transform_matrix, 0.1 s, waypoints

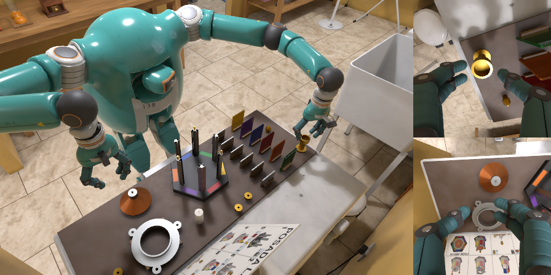R 401 -304 209, 0 0 -100, 0 100 0, 36, tips 0 -27 146, 12 26 147, -12 26 147. L 587 326 92, -1 0 -100, -36 -93 0, 46, tips 0 32 145, 12 -30 147, -12 -30 147. Base. Camera 847 -362 777, -51 44 -74, 65 76 0
right matrix: -1.000 0.003 0.001 0.401 0.003 1.000 0.001 -0.304 -0.001 0.001 -1.000 0.209; gripper: 0.036; thumb: 0.000 -0.027 0.146; index: 0.012 0.026 0.147; middle: -0.012 0.026 0.147
left matrix: 0.933 -0.359 -0.009 0.587 -0.359 -0.933 0.004 0.326 -0.010 -0.001 -1.000 0.092; gripper: 0.046; thumb: 0.000 0.032 0.145; index: 0.012 -0.030 0.147; middle: -0.012 -0.030 0.147
base: 0.000 0.000 0.000

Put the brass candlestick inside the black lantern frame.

right matrix: -1.000 0.002 0.000 0.401 0.002 1.000 0.001 -0.303 0.000 0.001 -1.000 0.210; gripper: 0.037
left matrix: 0.933 -0.359 -0.007 0.588 -0.359 -0.933 0.004 0.326 -0.007 -0.001 -1.000 0.074; thumb: 0.000 0.032 0.146; index: 0.012 -0.031 0.147; middle: -0.012 -0.031 0.147
